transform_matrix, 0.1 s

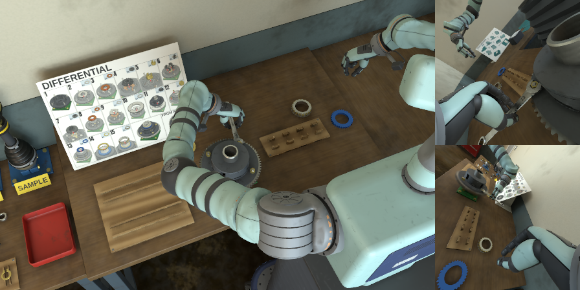R 473 -229 203, 0 0 -100, 58 82 0, 0, tips 12 30 105, 13 48 106, 5 37 63. L 502 139 90, -1 -10 -100, 16 98 -10, 10, tips 13 -27 104, 17 -50 105, 3 -50 104. Base. Camera -171 445 1180, 49 -18 -85, -37 -93 -1
right matrix: -0.816 0.578 0.002 0.473 0.578 0.816 0.002 -0.229 -0.001 0.003 -1.000 0.203; gripper: 0.000; thumb: 0.012 0.030 0.105; index: 0.013 0.048 0.106; middle: 0.005 0.037 0.063
left matrix: -0.987 0.163 -0.014 0.502 0.163 0.982 -0.096 0.139 -0.001 -0.097 -0.995 0.090; gripper: 0.010; thumb: 0.013 -0.027 0.104; index: 0.017 -0.050 0.105; middle: 0.003 -0.050 0.104
base: 0.000 0.000 0.000

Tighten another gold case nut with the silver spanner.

right matrix: -0.816 0.578 0.001 0.473 0.578 0.816 0.001 -0.230 0.000 0.002 -1.000 0.203; thumb: 0.013 0.031 0.104; index: 0.013 0.048 0.105
left matrix: -0.957 0.290 -0.020 0.501 0.291 0.953 -0.089 0.130 -0.007 -0.091 -0.996 0.090; gripper: 0.000; thumb: 0.013 -0.034 0.102; index: 0.017 -0.045 0.103; middle: 0.003 -0.048 0.103
